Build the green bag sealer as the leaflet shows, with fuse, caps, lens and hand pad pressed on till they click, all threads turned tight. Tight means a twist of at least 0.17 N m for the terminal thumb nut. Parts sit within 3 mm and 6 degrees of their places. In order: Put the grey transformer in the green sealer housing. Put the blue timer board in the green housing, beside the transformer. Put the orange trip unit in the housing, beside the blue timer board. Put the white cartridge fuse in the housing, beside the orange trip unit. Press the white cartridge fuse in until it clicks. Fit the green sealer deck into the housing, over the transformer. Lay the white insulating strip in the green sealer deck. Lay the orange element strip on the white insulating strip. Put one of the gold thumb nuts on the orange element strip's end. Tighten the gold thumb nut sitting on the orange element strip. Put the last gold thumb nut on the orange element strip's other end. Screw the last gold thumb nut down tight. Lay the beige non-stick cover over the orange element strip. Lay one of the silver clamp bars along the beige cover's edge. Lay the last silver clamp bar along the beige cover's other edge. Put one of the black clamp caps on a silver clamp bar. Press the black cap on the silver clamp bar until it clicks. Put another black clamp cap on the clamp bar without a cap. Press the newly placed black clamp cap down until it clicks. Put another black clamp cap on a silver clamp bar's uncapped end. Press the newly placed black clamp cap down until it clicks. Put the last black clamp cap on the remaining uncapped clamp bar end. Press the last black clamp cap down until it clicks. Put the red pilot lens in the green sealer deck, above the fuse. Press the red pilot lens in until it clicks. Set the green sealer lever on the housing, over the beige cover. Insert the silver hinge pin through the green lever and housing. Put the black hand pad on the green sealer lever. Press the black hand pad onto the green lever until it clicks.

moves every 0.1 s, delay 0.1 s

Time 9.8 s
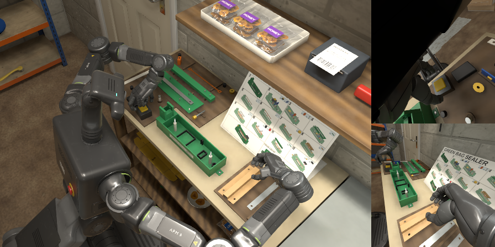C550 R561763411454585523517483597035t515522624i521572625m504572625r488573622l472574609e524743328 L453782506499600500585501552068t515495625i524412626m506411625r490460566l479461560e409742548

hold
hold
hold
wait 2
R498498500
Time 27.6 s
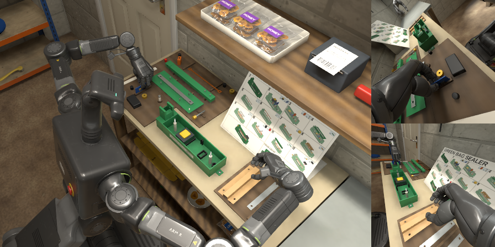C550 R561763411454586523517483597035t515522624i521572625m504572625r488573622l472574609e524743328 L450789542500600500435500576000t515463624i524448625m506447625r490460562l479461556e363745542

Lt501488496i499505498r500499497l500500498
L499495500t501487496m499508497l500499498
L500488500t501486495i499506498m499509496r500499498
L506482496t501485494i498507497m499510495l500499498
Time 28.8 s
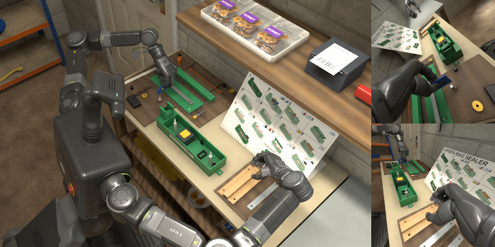C550 R561763411454586523517483597035t515522624i521572625m504572625r488573622l472574609e524743328 L478774528499600500431499572000t515461624i523448625m507448626r490458556l478458551e387734547

L545492454500496499500e546481497
L540495449500496499500
L534497445500497499500
L527499441500497499500e540484488
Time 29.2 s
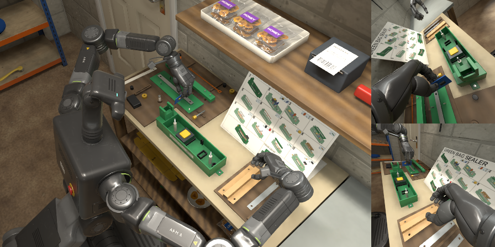C550 R561763411454586523517483597035t515522624i521572625m504572625r488573622l472574609e524743328 L499771507499600500426499568000t515461624i523448625m507448626r490458556l478458551e406727546

L522499439500496499500e538480485
L516499438500496499500e536478482
L511499437500496499500e535477479
L508499440500497499500e534477476
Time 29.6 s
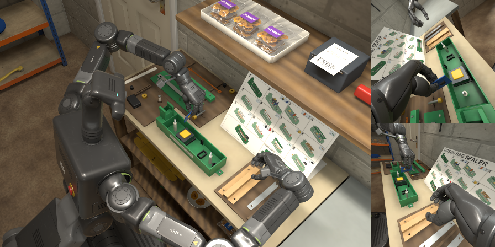C550 R561763411454586523517483597035t515522624i521572625m504572625r488573622l472574609e524743328 L508771482500600500423499564000t515461624i523448625m507448626r490458556l478458551e422719540

L506499444500497499500
L505500455499497500500
L503502469
L501506482
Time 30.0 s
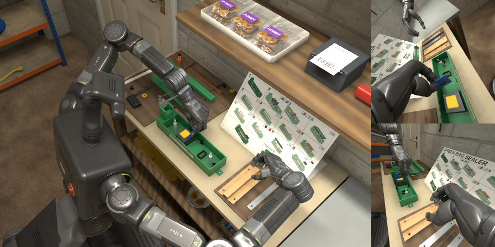C550 R561763411453585523517483597035t515522624i521572625m504572625r488573622l472574609e524743328 L510771461500600500421499561000t515461624i523448625m507448626r490458556l478458551e434711530

L499509493
L499509498
L499506500
L499502501
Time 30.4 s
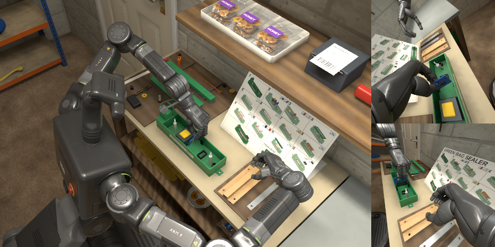C550 R561763411454586523517483597035t515522624i521572625m504572625r488573622l472574609e524743328 L511775458500600500420500561000t515461624i523448625m507448626r490458556l478458551e438710528

L499500501
hold
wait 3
L498499501i499507497m499511493r500499499
hold
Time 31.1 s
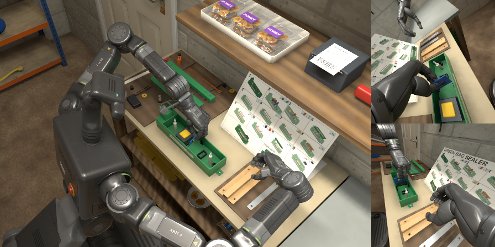C550 R561763411454585523517483597035t515522624i521572625m504572625r488573622l472574609e524743328 L511775458500600500421500561000t515461624i523448625m507448626r490458556l478458551e438711528

L498499501
hold
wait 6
L498499501500501499500
L498499501498504497500
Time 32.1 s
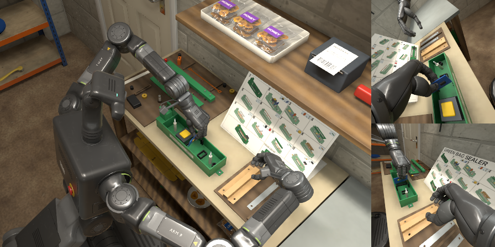C550 R561763411454585523517483597035t515522624i521572625m504572625r488573622l472574609e524743328 L511775458500600500421500561000t516462624i524448625m509448625r490457556l478458551e438711528

L498499501497506496500
L498500501496508496500e497512508
L498500500496508496500t502484494i498506498m496512493
L498499500496508496500
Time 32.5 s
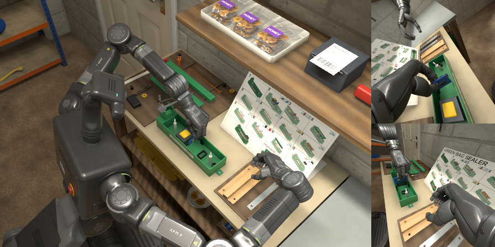C550 R561763411454585523517483597035t515522624i521572625m504572625r488573622l472574609e524743328 L511776458504600497425505566000t516461624i524448625m509448625r490457556l478458551e436714531

L498500501496508496500
L499500502496508496500i498508497m501509495
L499500501497506496500
L499502500
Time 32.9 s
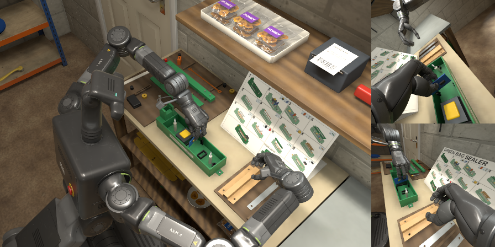C550 R561763411453585523517483597035t515522624i521572625m504572625r488573622l472574609e523742328 L511776458508599491433512573000t516461624i524447626m503450625r490457556l478458551e435721535

L498503500
L498504500500501500500
L499505500t500484494
L499505500
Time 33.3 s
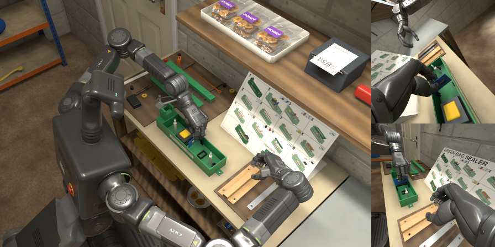C550 R561763411454585523517483597035t515522624i521572625m504572625r488573622l472574609e523742328 L511777458511599489436515576000t517461624i524447626m506450625r490457556l478458551e435723536

L499505500
L498503500
L498502500
hold
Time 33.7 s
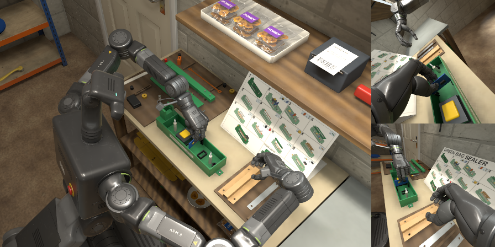C550 R561763411454585523517483597035t515522624i521572625m504572625r488573622l472574609e523742328 L511780458510599489437515576000t517461624i524447626m506450625r490457556l478458551e435725536

Lt499484494
hold
hold
L499499501500501500500
